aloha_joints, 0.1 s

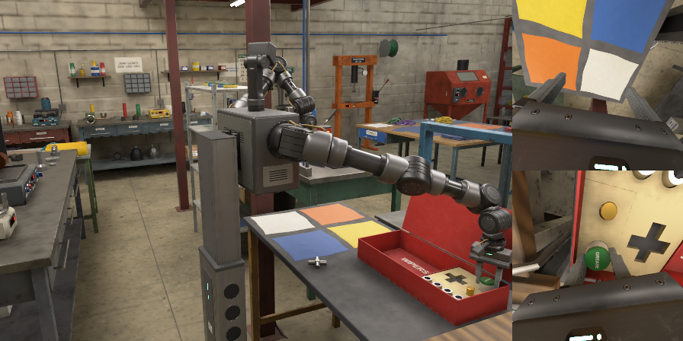R joints 75 34 -132 17 -56 42 69, 573 -610 90, -1 0 -100, -37 93 1, 41. L joints 135 23 -146 130 -40 13 -91, 421 240 321, 0 0 -100, -100 6 0, 110. Torso joints 873. Base. Camera -575 -1353 773, 40 88 -25, 91 -42 -3
[2.357, 0.404, -2.546, 2.270, -0.695, 0.223, -1.594, 1.00, 1.310, 0.594, -2.311, 0.295, -0.976, 0.728, 1.212, 0.37, 0.873, 0.000, 0.000, 0.000]

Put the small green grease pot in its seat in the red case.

[2.357, 0.404, -2.546, 2.271, -0.695, 0.223, -1.595, 1.00, 1.299, 0.589, -2.324, 0.291, -0.951, 0.739, 1.234, 0.32, 0.873, 0.000, 0.000, 0.000]
